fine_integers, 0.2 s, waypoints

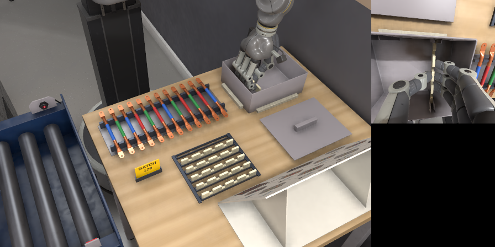R 516 260 897, -1 -12 -99, -2 -99 12, 0, tips 0 -13 175, 30 10 178, 0 10 178, -30 10 178. Base. Camera 1222 -352 1714, -58 30 -75, 47 88 -1
51623,26035,89656,30215,-290,-65,34,0,-1348,17472,3034,1025,17762,0,1017,17769,-3034,1013,17778,0,0,0

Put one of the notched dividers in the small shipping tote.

51637,26048,87841,30165,-299,46,0,0,291,16691,3034,182,17435,0,151,17442,-3034,193,17470,17,0,-1
